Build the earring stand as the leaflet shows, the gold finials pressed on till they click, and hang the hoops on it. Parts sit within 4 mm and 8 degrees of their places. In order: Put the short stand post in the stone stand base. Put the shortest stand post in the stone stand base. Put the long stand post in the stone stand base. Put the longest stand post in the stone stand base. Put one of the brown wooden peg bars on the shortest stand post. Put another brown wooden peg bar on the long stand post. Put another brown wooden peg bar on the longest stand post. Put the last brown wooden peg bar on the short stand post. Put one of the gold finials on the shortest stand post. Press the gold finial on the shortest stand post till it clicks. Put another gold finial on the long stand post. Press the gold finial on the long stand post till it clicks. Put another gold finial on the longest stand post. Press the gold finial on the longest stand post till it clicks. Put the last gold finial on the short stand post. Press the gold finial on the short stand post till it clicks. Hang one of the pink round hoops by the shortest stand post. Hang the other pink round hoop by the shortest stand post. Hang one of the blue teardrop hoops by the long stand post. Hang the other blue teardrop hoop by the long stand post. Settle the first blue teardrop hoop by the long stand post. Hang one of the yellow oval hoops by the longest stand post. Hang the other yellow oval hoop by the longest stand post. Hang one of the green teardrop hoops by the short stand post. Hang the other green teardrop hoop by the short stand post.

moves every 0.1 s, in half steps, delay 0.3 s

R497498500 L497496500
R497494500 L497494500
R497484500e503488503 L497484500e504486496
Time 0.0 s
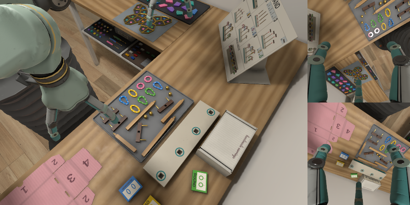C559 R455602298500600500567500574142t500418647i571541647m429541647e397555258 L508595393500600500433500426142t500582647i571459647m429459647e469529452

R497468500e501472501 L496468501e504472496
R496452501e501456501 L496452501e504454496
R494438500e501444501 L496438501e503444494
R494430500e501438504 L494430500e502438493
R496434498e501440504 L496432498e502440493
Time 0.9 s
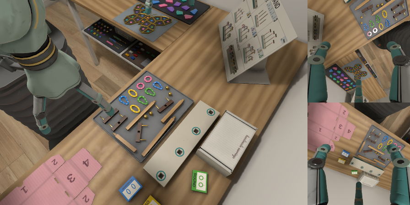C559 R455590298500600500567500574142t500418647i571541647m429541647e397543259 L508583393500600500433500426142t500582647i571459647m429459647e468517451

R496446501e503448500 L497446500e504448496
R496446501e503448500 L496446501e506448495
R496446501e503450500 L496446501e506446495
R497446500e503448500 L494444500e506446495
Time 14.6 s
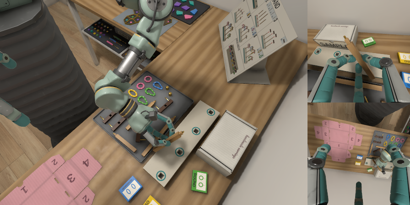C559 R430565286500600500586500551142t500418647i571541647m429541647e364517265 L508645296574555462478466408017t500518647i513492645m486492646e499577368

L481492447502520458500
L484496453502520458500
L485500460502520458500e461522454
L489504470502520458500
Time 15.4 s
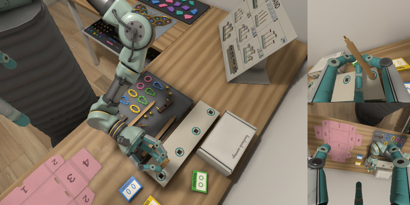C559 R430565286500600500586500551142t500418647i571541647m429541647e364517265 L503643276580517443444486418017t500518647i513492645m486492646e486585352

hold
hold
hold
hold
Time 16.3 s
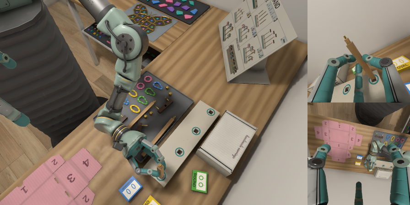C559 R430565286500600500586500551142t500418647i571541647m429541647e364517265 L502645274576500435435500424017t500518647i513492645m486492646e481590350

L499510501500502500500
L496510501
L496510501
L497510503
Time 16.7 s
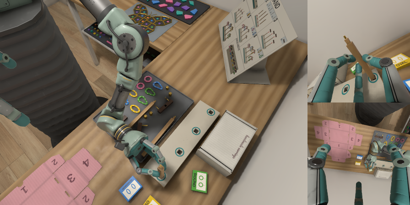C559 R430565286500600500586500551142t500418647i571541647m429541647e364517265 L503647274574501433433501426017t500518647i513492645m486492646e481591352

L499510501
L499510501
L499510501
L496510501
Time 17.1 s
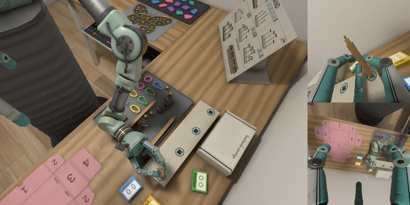C559 R430565286500600500586500551142t500418647i571541647m429541647e364517265 L502649274574501432432501426017t500518647i513492645m486492646e480593352

L499510501
hold
hold
hold
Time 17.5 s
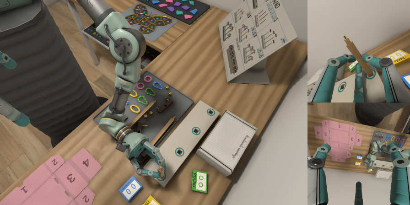C559 R430565286500600500586500551142t500418647i571541647m429541647e364517265 L502652274574501432432501426017t500518647i513492645m486492646e479594351

Lt500507500i509495500m492496500
Lt500512499i510494498m488493499
Lt500516499m489494498
Lt500506500i507496500m493496500
Lt500497501i501499502m500500501
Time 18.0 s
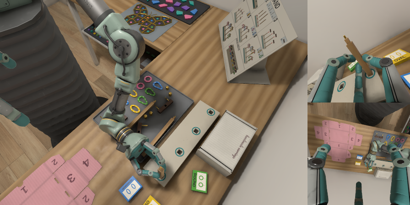C559 R430565286500600500586500551142t500418647i571541647m429541647e364517265 L503652274574501432432501426019t500519646i514491645m486492646e478595351

Lt500493501i499501503m503501504
Lm507504503
Lm503502501
Lt500499500m501501499
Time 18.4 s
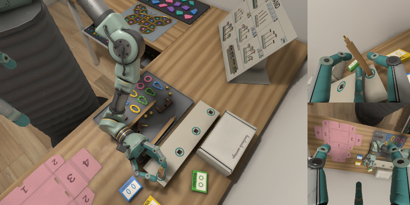C559 R430565286500600500586500551142t500418647i571541647m429541647e364517265 L503653274574501432432501426041t500530646i524486644m476486645e478595351

Li499501500
Lm498499499
hold
hold
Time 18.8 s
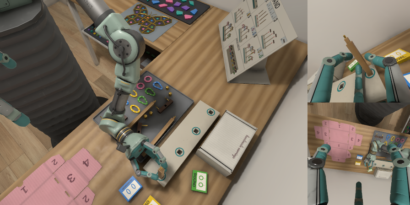C559 R430565286500600500586500551142t500418647i571541647m429541647e364517265 L503653274574501432432501426033t500525647i522487646m480489648e478595351

hold
hold
hold
hold
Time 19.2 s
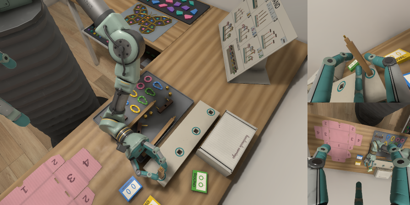C559 R430565286500600500586500551142t500418647i571541647m429541647e364517265 L503653274574501432432501426033t500525647i521488646m479488647e478595351

L482496513t500497499i497502499m503502499
L469494525498498504500t500491497i490506496m511506496
L462494535494496511500t500496499i496502499m505503499
L467490535491494519500t500501501i501499501m498499501
L476488530485490528500m495497502
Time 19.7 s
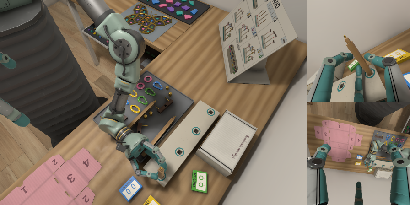C559 R430565286500600500586500551142t500418647i571541647m429541647e364517265 L502652275574501432432501426030t500523646i520488646m480488646e478595351

L485486525480488534500t500503501
L491484519478486539500i502499501
L493482520477486540500
L495480521478484541500
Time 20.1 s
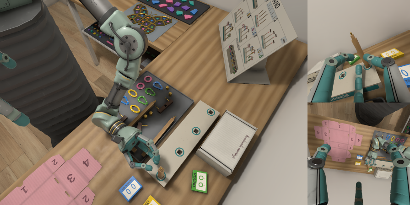C559 R430565286500600500586500551142t500418647i571541647m429541647e364517265 L497652280576506435436489424027t500522646i519489646m481489646e481596356

L495480524480484540500e520490522
L495480527480482540500e520490525
L497480530480482537500e520490525
L498480534480480537500
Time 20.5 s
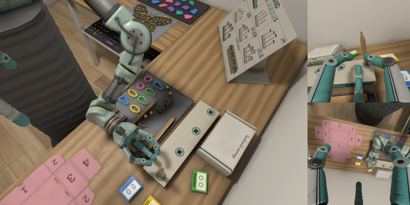C559 R430565286500600500586500551142t500418647i571541647m429541647e364517265 L496650284578517440448465422029t500523646i520489647m481489646e484595360

L500482535480480537500
L500484538481478539500
L501488540483478537500
L499490541483476537500
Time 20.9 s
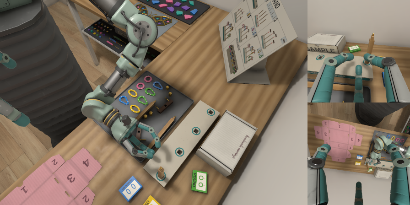C559 R430565286500600500586500551142t500418647i571541647m429541647e364517265 L496647289579529446466447422029t500523646i520489647m481489646e488594365

L499492541484474536500
L495494539484474536500
L494496538486474535500
L488500535486472535500
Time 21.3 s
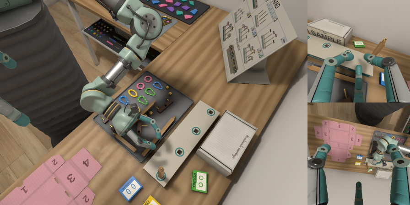C559 R430565286500600500586500551142t500418647i571541647m429541647e364517265 L497646295578541453490434425029t500523646i520489647m481489646e491594372

L487502533486472535500
L483502529486470535500
L483502526486470535500
L479502522484468533500
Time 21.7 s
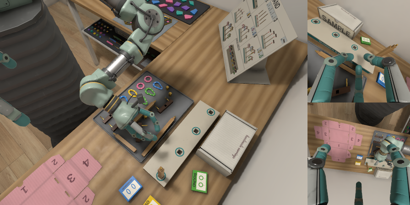C559 R430565286500600500586500551142t500418647i571541647m429541647e364517265 L496646302575554461515429431029t500523646i520489647m481489646e492595378

L478502520484468533500e496508504
L474502516486468532500
L472502514486468532500
L470502511486468532500
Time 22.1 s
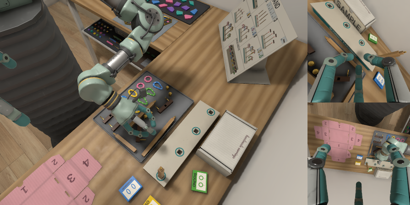C559 R430565286500600500586500551142t500418647i571541647m429541647e364517265 L493648306569566469541429442029t500523646i520489647m481489646e492597382

L468502510486466532500
L467500506487466531500
L466500504487464531500
L464500503489464529500
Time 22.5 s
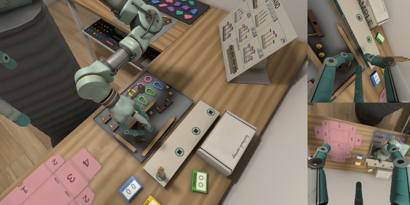C559 R430565286500600500586500551142t500418647i571541647m429541647e364517265 L489649309560576475563435457029t500523646i520489647m481489646e491599383

L466500501487464528500
L465500500487464528500
L465500497489462526500
L465498497490462528500
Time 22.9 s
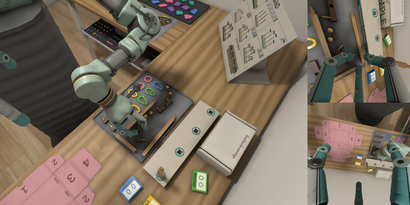C559 R430565286500600500586500551142t500418647i571541647m429541647e364517265 L484650310551584481581446477029t500523646i520489647m481489646e489601382

L465498494490460528500
L465498494490460528500
L465500494492460527500
L466500493493460525500
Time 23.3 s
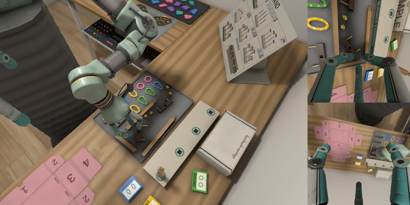C559 R430565286500600500586500551142t500418647i571541647m429541647e364517265 L478650309540590485591459498029t500523646i520489647m481489646e486603380

L468500491495460524500
L469500490495458524500
L472502490495458524500
L472504490497456524500
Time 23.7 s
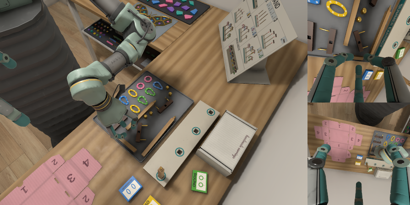C559 R430565286500600500586500551142t500418647i571541647m429541647e364517265 L472651308529595489594474522029t500523646i520489647m481489646e485604378

L475506490499456523500
L476508492500456521500
L480510493500456521500e486508488
L483514494502456520500
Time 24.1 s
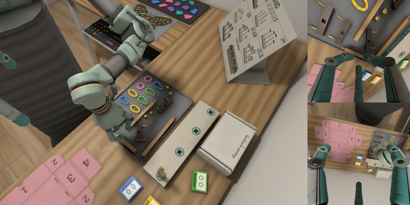C559 R430565286500600500586500551142t500418647i571541647m429541647e364517265 L467652307518598493589487545029t500523646i520489647m481489646e483605376

L486518494503456519500
L489518497504460516500
L493518498504466513500
L494510500502476509500
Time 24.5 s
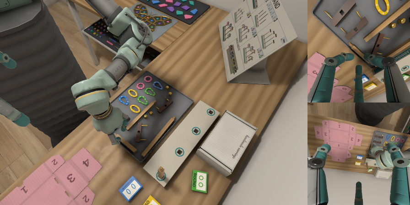C559 R430565286500600500586500551142t500418647i571541647m429541647e364517265 L464654305507600497575497566029t500523646i520489647m481489646e482606374

hold
hold
hold
hold
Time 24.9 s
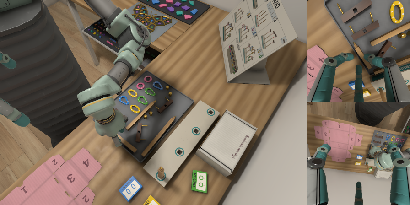C559 R430565286500600500586500551142t500418647i571541647m429541647e364517265 L463658305500600500562500579029t500523646i520489647m481489646e481606373

L497516500
L497534500
L496546501
L497542503499502499500
L500530506
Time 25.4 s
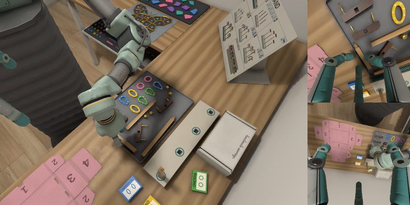C559 R430565286500600500586500551142t500418647i571541647m429541647e364517265 L463659305500600500561500579029t500523646i520489647m481489646e480607373

L504520507
L505510512e493508507
L508504512e495506507
L505500512
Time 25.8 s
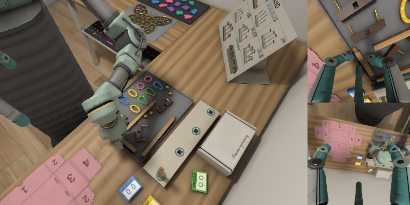C559 R430565286500600500586500551142t500418647i571541647m429541647e364517265 L463666305500600500562500579029t500523646i520489647m481489646e477610374

L502502509
L500506506
L500508503
L499506501
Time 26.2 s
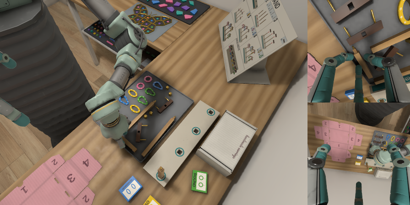C559 R430565286500600500586500551142t500418647i571541647m429541647e364517265 L464667307500600499562500579029t500523646i520489647m481488646e477611376

hold
hold
hold
Lt500495500i494503500m504503500
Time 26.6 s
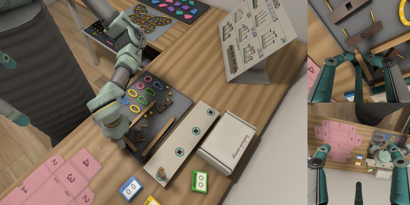C559 R430565286500600500586500551142t500418647i571541647m429541647e364517265 L465669307500600500562500579029t500523646i520489647m481489646e476612377

hold
Li495502500
Lt500497500i498501500m503502500
Lt500495500m504502500
Lt500494499i500502499m505503499
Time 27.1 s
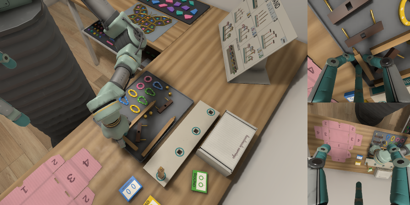C559 R430565286500600500586500551142t500418647i571541647m429541647e364517265 L465669307500600500562500579022t500519647i516491647m483490647e476612377

Lt500494499m505504499
Lt500494497i500503498
Lm501505498
Lt500495496i499504498m499506497
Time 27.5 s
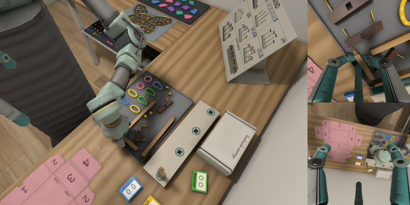C559 R430565286500600500586500551142t500418647i571541647m429541647e364517265 L465669307500600500562500579018t500517647i515491647m486491647e476612377

hold
hold
hold
hold
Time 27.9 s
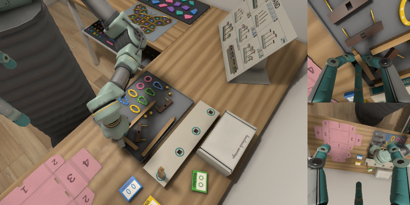C559 R430565286500600500586500551142t500418647i571541647m429541647e364517265 L465669307500600499562500579018t500517647i515491646m486492646e476612377

L499482501
L499466501499498501500
L501454501494492505500
L504450504488486511500
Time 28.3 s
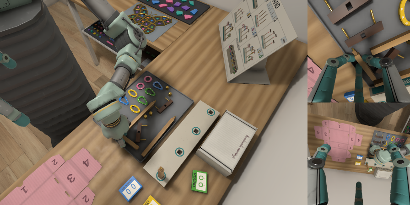C559 R430565286500600500586500551142t500418647i571541647m429541647e364517265 L465669307500600500562500579018t500518646i514491645m486492645e476612377

L508454506481478518500
L515458508475472520500
L521464508472468523500
L527468508472468523500
